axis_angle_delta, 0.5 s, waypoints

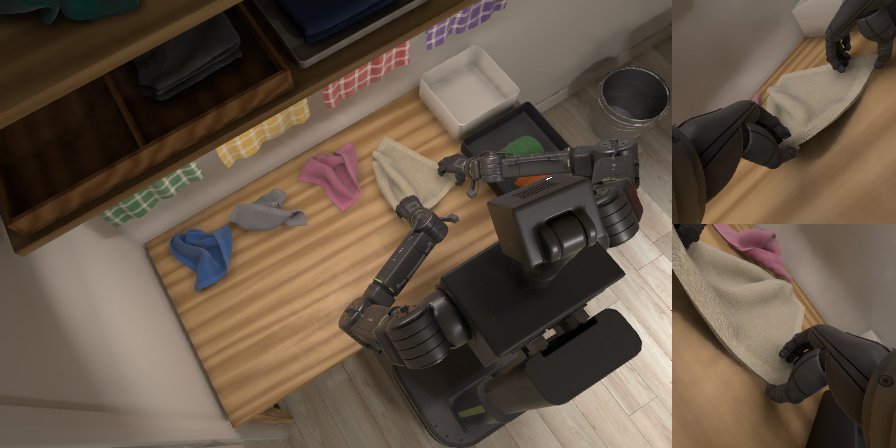R 471 -198 814, 7 2 -100, 94 35 7, 42, tips 12 12 104, 17 67 105, 3 67 105, -11 67 102, -23 69 92. L 424 -31 852, 9 -1 -100, -99 14 -9, 5, tips 14 -30 104, 18 -48 106, 3 -48 106, -11 -42 102, -24 -43 92. Base. Camera -40 342 2288, 36 -11 -93, -51 -85 -10

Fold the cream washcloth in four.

right position: 0.0 0.0 -0.1; gripper: 3.1; thumb: 0.1 0.5 0.0; index: 0.0 -0.6 0.0; middle: 0.0 -0.6 0.0; ring: 0.0 -0.6 0.0; little: 0.0 -0.5 0.0
left position: 0.0 0.0 0.0; gripper: 0.0; thumb: 0.0 -1.4 -0.5; index: -0.1 1.0 -0.4; middle: 0.1 0.4 -0.2; ring: 0.0 0.0 -0.1; little: 0.0 0.0 0.0
base: 0.0 0.0 0.0
